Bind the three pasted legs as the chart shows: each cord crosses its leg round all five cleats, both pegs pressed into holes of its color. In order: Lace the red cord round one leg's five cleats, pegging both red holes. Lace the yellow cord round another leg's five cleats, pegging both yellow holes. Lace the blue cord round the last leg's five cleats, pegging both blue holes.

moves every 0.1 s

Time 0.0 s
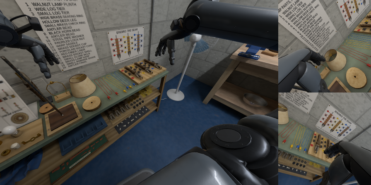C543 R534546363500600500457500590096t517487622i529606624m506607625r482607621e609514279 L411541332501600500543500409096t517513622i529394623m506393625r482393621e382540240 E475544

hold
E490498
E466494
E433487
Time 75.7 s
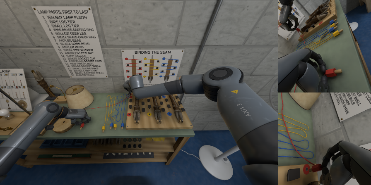C540 R485611385519591537424490564000t517537608i524551609m506544569r487541562e566538306 L410632331499600505413501452000t517466606i525444608m506456569r487459562e386592232 E500540

Lt501497499i500503499m500499498r500500498
Li500503499m500500497r500500497
Lt501497499i500503499m500500497
Lt500498500m500500497r500499498
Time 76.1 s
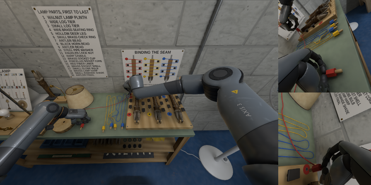C540 R485611385519591537424490564000t517537608i524551609m506544569r487541562e566538306 L410633331499600505413501452000t518463606i525447607m506456566r487459559e386592232 E500540

Lt500498500r500499498
Lt500498500i500502500m500499498
Lt500498500r500499498
Lt500497500
Li500502499m500500499
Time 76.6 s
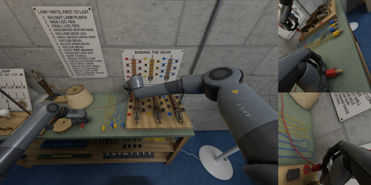C540 R485611385519591537424490564000t517537608i524551609m506544569r487541562e566538306 L410632331499600505413501452000t518462607i524448608m506455564r486457556e386592232 E500540

Li500502499
R501500500 L501499500t500498499m500500501r500500501
L501497500i500502500r500501502
L501492500m500500502
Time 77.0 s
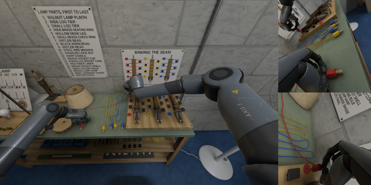C540 R485611385519591537424490564000t517537608i524551609m506544569r487541562e567538306 L411632331499600505413501452000t518462607i524448608m506455564r487458557e386592232 E500540

L500487500t500499500m500501502r500501502
L500481500m500501502
L499475501501500500500r500500502
L499470503502500501500t500498499m500500502
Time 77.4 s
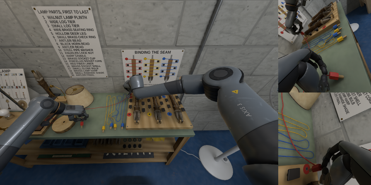C540 R485611385519591537424490564000t517537608i524551609m506544569r487541562e567538306 L410624331499600505413502452000t518462607i524448609m506456566r487458559e385590233 E500540

L499467505502500501500
L499467506502500501500
L498467507503500501500r500501501
L498466507503500501500
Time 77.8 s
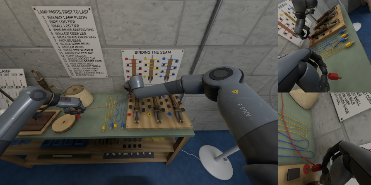C540 R485611385519591537424490564000t517537608i524551609m506544569r487541562e567538306 L410608334497599510413502452000t518462607i524448609m506456568r487459560e383586236 E500540

L498468507503500500500
L498475505503500500500
L499483503m500500501
L500492502
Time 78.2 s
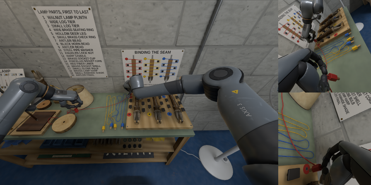C540 R485611385519591537424490564000t517537608i524551609m506544569r487541562e567538306 L409598337497599513413504452000t518462607i524448609m506456568r487459561e382583239 E500540

hold
L500500500500500501500
hold
hold
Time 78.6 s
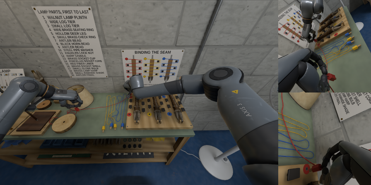C540 R485611385519591537424490564000t517537608i524551609m506544569r487541562e567538306 L409598337496599513412503452000t518462607i524448609m506456569r487459561e382583239 E500540

hold
hold
hold
hold
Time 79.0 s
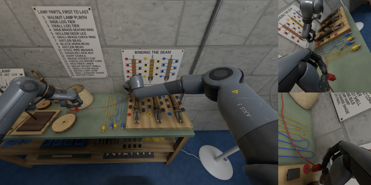C540 R485611385519591537424490564000t517537608i524551609m506544569r487541562e567538306 L409598337496599513412503452000t518462607i524448609m506456569r487459561e382583239 E500540

L499489502502499500500
L498477505505498501500
L497465508507496502500
L497457509508495502500
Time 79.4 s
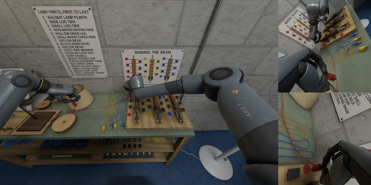C540 R485611385519591537424490564000t517537608i524551609m506544569r487541562e567538306 L408589339494598519414505449000t518462607i524448609m506456569r487459561e381581241 E500540

L496451511509495502500
L496451511510495502500
L496451511510494502500
L496451511509494503500
